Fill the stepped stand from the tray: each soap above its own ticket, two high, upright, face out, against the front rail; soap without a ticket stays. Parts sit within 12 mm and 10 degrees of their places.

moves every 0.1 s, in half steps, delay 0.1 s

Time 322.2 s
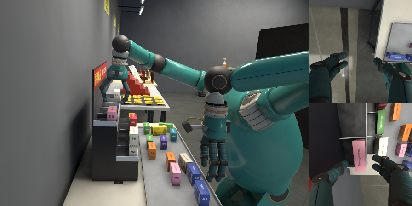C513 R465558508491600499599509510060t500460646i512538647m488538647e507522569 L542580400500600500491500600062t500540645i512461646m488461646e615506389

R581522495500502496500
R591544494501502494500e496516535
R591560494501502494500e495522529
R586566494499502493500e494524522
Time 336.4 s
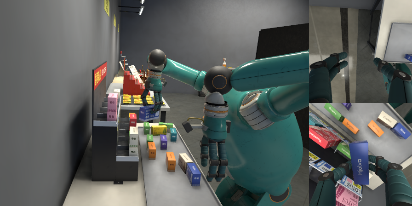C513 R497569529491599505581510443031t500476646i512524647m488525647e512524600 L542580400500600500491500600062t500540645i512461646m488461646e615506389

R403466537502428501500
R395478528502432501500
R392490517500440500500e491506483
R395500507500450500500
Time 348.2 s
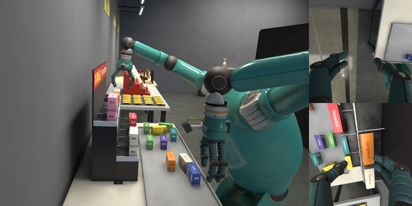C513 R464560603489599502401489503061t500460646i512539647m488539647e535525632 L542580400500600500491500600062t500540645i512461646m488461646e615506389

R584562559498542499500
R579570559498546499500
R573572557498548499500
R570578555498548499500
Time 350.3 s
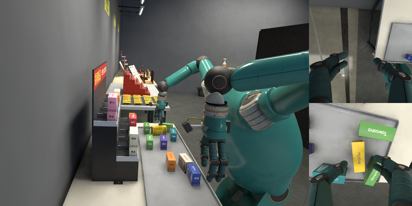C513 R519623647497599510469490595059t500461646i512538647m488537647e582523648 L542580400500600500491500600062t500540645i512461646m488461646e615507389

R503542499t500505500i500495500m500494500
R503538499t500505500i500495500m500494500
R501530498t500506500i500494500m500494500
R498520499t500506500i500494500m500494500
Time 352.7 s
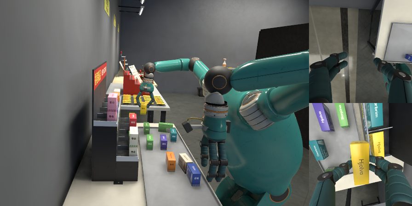C513 R487591630491600500401491496031t500475646i512524646m488524647e565527647 L542580400500600500491500600062t500540645i512461646m488461646e615506389

R418496483
R439504493502496501500
R469504498502500501500
R491500500
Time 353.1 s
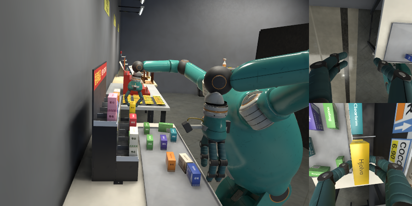C513 R473591627491600499401490490031t500475646i512524646m488524647e552530643 L542580400500600500491500600062t500540645i512461646m488461646e615506389

hold
hold
R501508498
R501516498501498498500t500508498i500495499m500494499
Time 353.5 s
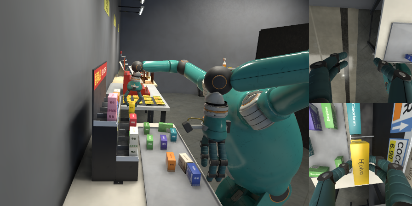C513 R473592627490599499401490491031t500475646i512524646m488524647e552530643 L542580400500600500491500600062t500540645i512461646m488461646e615506389

R503518499
R503516499t500507498i500496499m500495499
R503512499
R503508499t500506498
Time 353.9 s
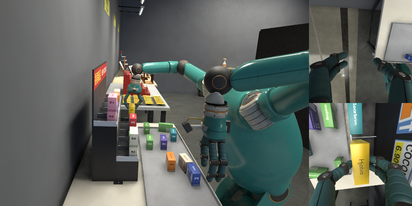C513 R474595627491600500401491490032t500475646i512524647m488524647e552531644 L542580400500600500491500600062t500540645i512461646m488461646e615506389

R502504501
hold
R500500500
hold
Rt500504499i500497500m500496499
Rt500501500i500499500m500499500
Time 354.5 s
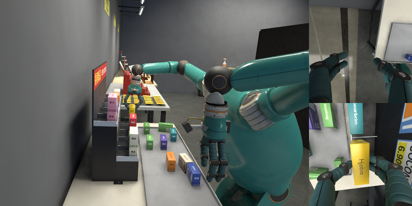C513 R474596627491600500401491490034t500474646i512525647m488524647e552531644 L542580400500600500491500600062t500540645i512461646m488461646e615506389

R500498500t500499500i500501500m500501500
Rt500498500i500502500m500502500
R500494500t500497500i500504500m500504500
R500480500t500496500i500505500m500505500
R500462500t500489500i500512500m500512500
R503442499t500489500i500511500m500512500
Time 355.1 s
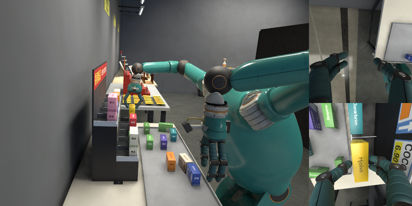C513 R474591627491600499401491490044t500469646i512530647m488530647e552530644 L542580400500600500491500600062t500540645i512461646m488461646e615506389

R511432501t500491500
R529450502501502498500
R549480502500502496500
R571512501499502493500
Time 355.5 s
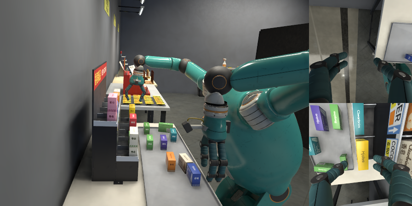C513 R480581627492600500401492490061t500461646i512538647m488539647e557528645 L542580400500600500491500600062t500540645i512461646m488461646e615506389

R584536501499502493500
R589548502500504491500
R586552502500504491500
R584556501499504490500e558494507
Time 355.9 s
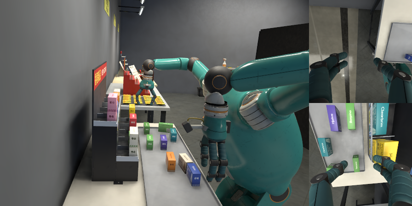C513 R499591627498600500400498493061t500460646i512538647m488539647e572525647 L542580400500600500491500600062t500540645i512461646m488461646e615506389

R584556501499504490500
R585554500500504491500
R584556501501504489500
R582556501499504490500
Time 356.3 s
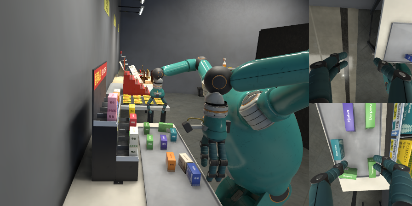C513 R518603628505600501400505496061t500460646i512538647m488539647e583523648 L542580400500600500491500600062t500540645i512461646m488461646e615506389

R582556501499504490500
R582556501e540492495
R578554500500502496500e537492496
R564544500e529492493
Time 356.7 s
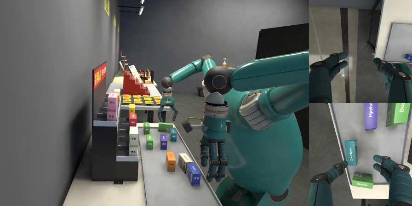C513 R535615627510600500400510498061t500460646i512538647m488539647e592520647 L542580400500600500491500600062t500540645i512461646m488461646e615506389

R549534502
R527518501
hold
hold
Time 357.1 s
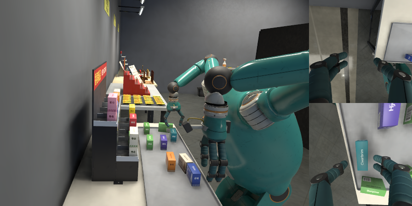C513 R542620628510599500401510498061t500460646i512538647m488539647e595519646 L542580400500600500491500600062t500540645i512461646m488461646e615506389

hold
R499518502t500505500i500495500m500495500
R499536502
R499546502499502497500t500505500i500495500
R500548500t500505500i500495500m500494500
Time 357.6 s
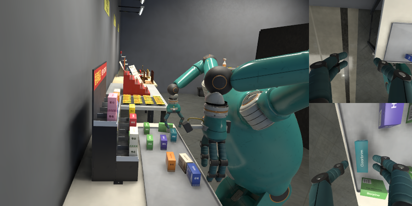C513 R542625628510599500401510498054t500464646i512535647m488536647e590520647 L542580400500600500491500600062t500540645i512461646m488461646e615506389

R500542500500500500500t500505500i500494500m500494500
R500530500t500505500m500494500
R500518500t500506500i500494500m500494500
R500512500t500506499i500494499m500494499
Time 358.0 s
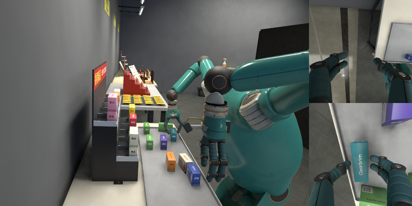C513 R542633628511599500401511499043t500469646i512529647m488530647e584522648 L542580400500600500491500600062t500540645i512461646m488461646e615506389

R500506500t500506499i500494499m500493499
Rt500506500i500494500m500494500
Rt500500501i500500501m500499500
Rt500503499i500498499m500498499
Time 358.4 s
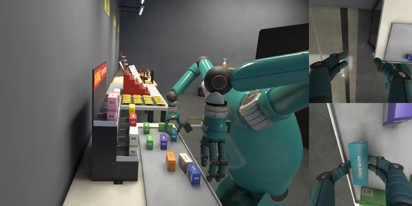C513 R542634628511599500401511499034t500474646i512525647m488525647e584523648 L542580400500600500491500600062t500540645i512461646m488461646e615506389

R500496500t500507497i500496498m500495498
R500476500t500509497i500494498m500494498
R498450499500496500500m500494498
R497428501500474500500t500508498i500493498m500493498e551486492
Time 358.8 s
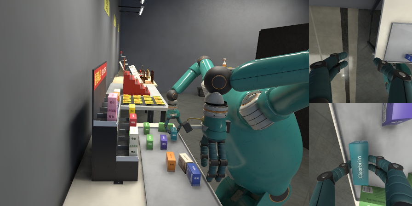C513 R542629628511599500401511498032t500475645i512524646m488524647e588521647 L542580400500600500491500600062t500540645i512461646m488461646e615506389

R491418500500450500500e551490492
R472422496500432500500e523498497
R454434492500424500500e492504502
R440446489500420500500e471510507
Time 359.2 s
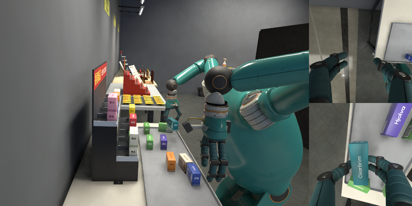C513 R536612627510599505412511453032t500475645i512524646m488524646e593520646 L542580400500600500491500600062t500540645i512461646m488461646e615506389

R435456484502416501500e458514509
R439458475502416501500e457514508
R443458466500416500500
R453462457500416500500
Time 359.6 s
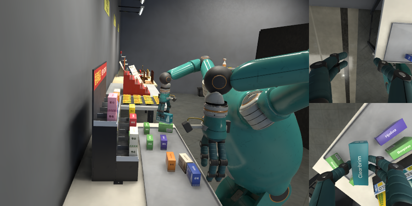C513 R523603622505599510457511411032t500475645i512524646m488524646e584523648 L542580400500600500491500600062t500540645i512461646m488461646e615506389

R458462453500414500500
R462464449500416500500
R463464447500416500500
R462468449500416500500
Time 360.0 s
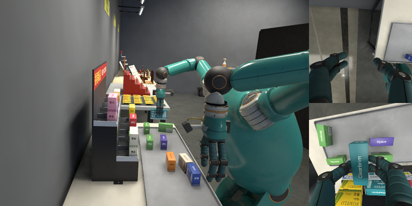C513 R514595611498599511519511402032t500475645i512524646m488524646e575524648 L542580400500600500491500600062t500540645i512461646m488461646e615506389

R456472452500416500500
R444476457500416500500
R437482462500416500500
R429490471500416500500
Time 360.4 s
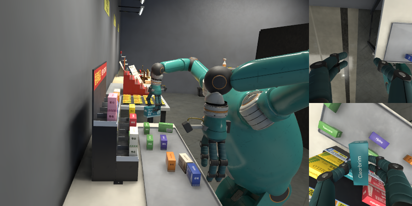C513 R502589602492599508573511433032t500475645i512524646m488524646e562526646 L542580400500600500491500600062t500540645i512461646m488461646e615506389

R422496479499416502500
R418502486499418502500e445508480
R416506490500422500500
R425506494500436500500
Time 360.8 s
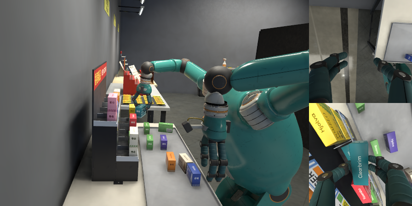C513 R484589598490599501599510487032t500475645i512524646m488524646e550529642 L542580400500600500491500600062t500540645i512461646m488461646e615506389

R443508500500454500500
R469504501501474503500
hold
R500498500
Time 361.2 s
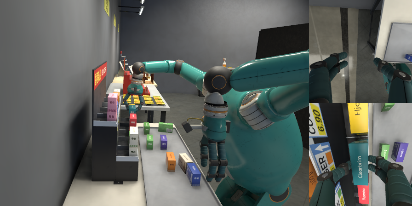C513 R476591598490599499599510510032t500475645i512524646m488524646e544530640 L542580400500600500491500600062t500540645i512461646m488461646e615506389

hold
R500502500
R502510501499500497500t500507498i500495499m500495499
R501518503t500506498
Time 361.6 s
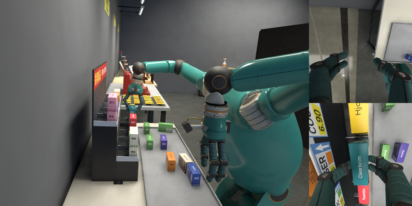C513 R476591598490599499599510509032t500475645i512524646m488524646e544531640 L542580400500600500491500600062t500540645i512461646m488461646e615506389

R501520503499500497500t500505499i500496499
R502518501m500496499
R503514499
R503510499t500505499
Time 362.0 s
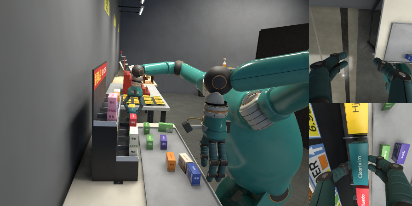C513 R477596598491600499599509509032t500475645i512524646m488525647e544532640 L542580400500600500491500600062t500540645i512461646m488461646e615506389

Ri500496499
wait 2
Rt500502500i500498500m500498500
Rt500500499i500499500m500499500
R500498500t500499500i500502500m500502500
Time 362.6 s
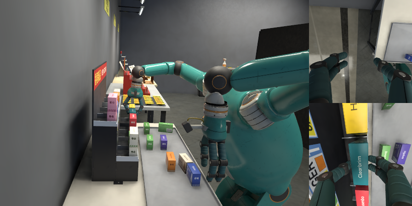C513 R477596598491600499599509509034t500474646i512525647m488525647e544532640 L542580400500600500491500600062t500540645i512461646m488461646e615506389

R500494500t500497500i500503500m500503500
R500478500t500496500i500504500m500504500
R502462501t500492500i500508500m500508500
R503442504t500488500i500512500m500512500
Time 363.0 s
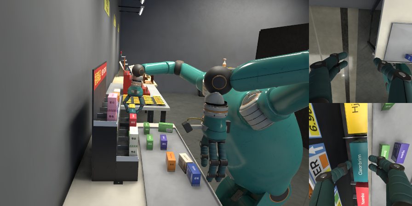C513 R477592598491600499599509509042t500470646i512529647m488529647e545531640 L542580400500600500491500600062t500540645i512461646m488461646e615506389

R507432508
R523450524501512498500
R537476544502526497500
R552506562500540496500
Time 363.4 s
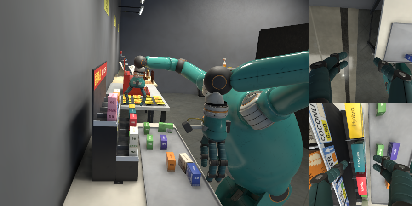C513 R482581604492600500600508500061t500460646i512538647m488538647e550528642 L542580400500600500491500600062t500540645i512461646m488461646e615506389

R562528574498550495500
R566540579499556493500
R565544576498560492500
R562546574497564494500
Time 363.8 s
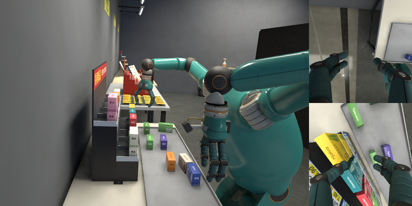C513 R496589620497600501591503460062t500460646i512539647m488539647e567526647 L542580400500600500491500600062t500540645i512461646m488461646e615506389

R560548573497564494500
R560548573497564494500e563492506
R559548575496566495500e558496503
R557550574495566497500
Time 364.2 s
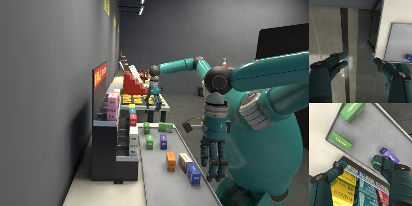C513 R509599636501600499561498421062t500460646i512539647m488539647e580524648 L542580400500600500491500600062t500540645i512461646m488461646e615506389

R559552575493566496500
R558550576493562496500
R558552576495560497500
R557552574496556500500
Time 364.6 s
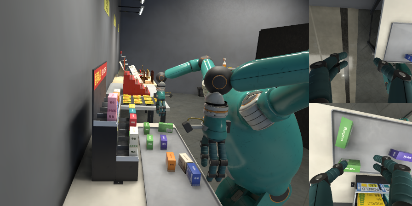C513 R522611652501600493517493402062t500460646i512539647m488539647e588521647 L542580400500600500491500600062t500540645i512461646m488461646e615507389

R554548572496548500500
R542538560496538500500e512506502
R530528544498526499500
R515516522500512500500
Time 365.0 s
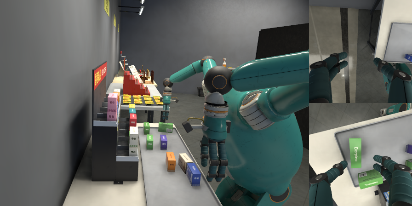C513 R532619665499599490488490401062t500460646i512539647m488539647e591522647 L542580400500600500491500600062t500540645i512461646m488461646e615506389

R506506506
hold
hold
R500516500t500504500i500496500m500496500
R498532499t500505500i500495500m500495500
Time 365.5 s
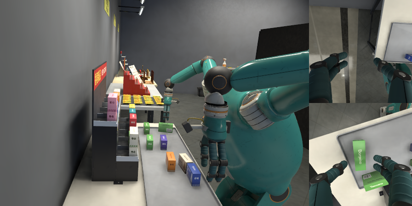C513 R533620666498599490486490401062t500460646i512539647m488539647e591522647 L542580400500600500491500600062t500540645i512461646m488461646e615506389

R498544499t500505500
R500546500t500505500i500495500m500495500
R500540500t500505500i500495500m500495500
R500530500t500505500i500495500m500495500
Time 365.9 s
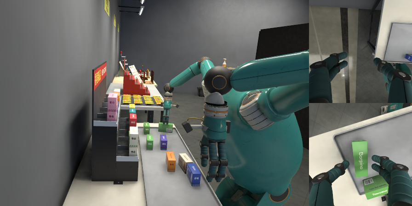C513 R532630666499599490487490401051t500466646i512533647m488533647e585524648 L542580400500600500491500600062t500540645i512461646m488461646e615506389

R500520500t500505500i500495500m500495500
R500512500t500505500i500495500m500494500
Rt500505500i500495500m500494500
Rt500505500i500495500m500494500
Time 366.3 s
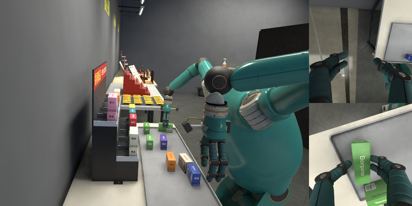C513 R532634666499599490487490401039t500471646i512528647m488528647e583525649 L542580400500600500491500600062t500540645i512461646m488461646e615506389

Rt500505500i500495500m500494500
Rt500502500i500495500m500499500
Rt500503499i500498499m500498499
Rt500506498i500497499m500495498
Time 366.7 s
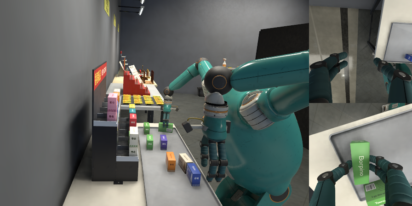C513 R532634666499600490487490401033t500474646i512524647m488525647e583525649 L542580400500600500491500600062t500540645i512461646m488461646e615506389

R500496500t500509497i500494498m500492498
R500476500t500510497
R497450496i500493498
R491426483
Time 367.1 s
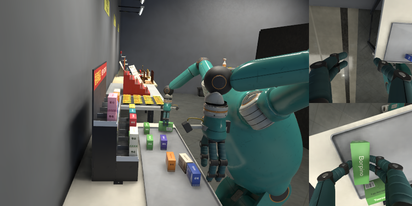C513 R532628666499600490487490401032t500475645i512524646m488524647e586524648 L542580400500600500491500600062t500540645i512461646m488461646e615506389

R485410466
R474410449500504500500
R467416433500508500500
R463426424498518499500e511496497
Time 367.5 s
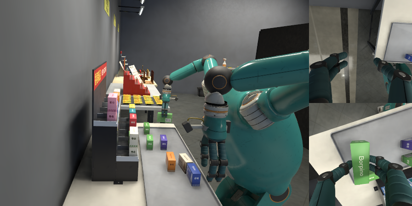C513 R527609655498600491484490402032t500475645i512524646m488524647e594519646 L542580400500600500491500600062t500540645i512461646m488461646e615506389

R459436417498528499500
R457440414498534499500
R458444412498536499500
R459446410499540502500
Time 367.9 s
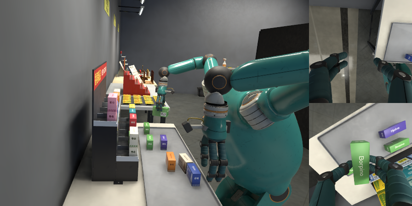C513 R518596637496600491461490408032t500475645i512524646m488524647e592519646 L542580400500600500491500600062t500540645i512461646m488461646e615506389

R458446407499542502500
R461446407498542499500
R462448405498544499500
R462450405498546499500
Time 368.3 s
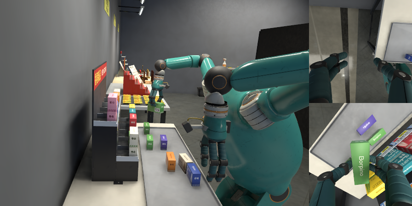C513 R508584616493600493434490425032t500475645i512524646m488524647e582520647 L542580400500600500491500600062t500540645i512461646m488461646e615506389

R464452404497546501500
R465454402499544502500
R463454403500544500500
R455456406498544499500
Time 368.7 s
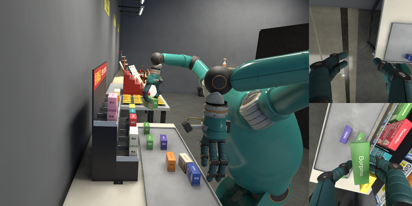C513 R500574595491599495414490450032t500475645i512524646m488524647e562525646 L542580400500600500491500600062t500540645i512461646m488461646e615506389

R443460410498542499500e381520458
R430466417500538500500
R419470427499536502500
R409478437499534502500
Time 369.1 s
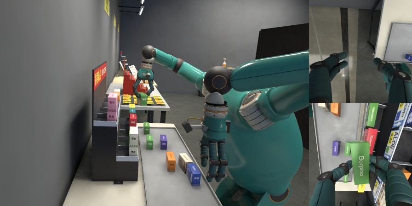C513 R485566577490599497403490478032t500475645i512524646m488524647e536529634 L542580400500600500491500600062t500540645i512461646m488461646e615506389

R402482449500528500500
R398488461500516500500
R399494471
R417496481e459496442
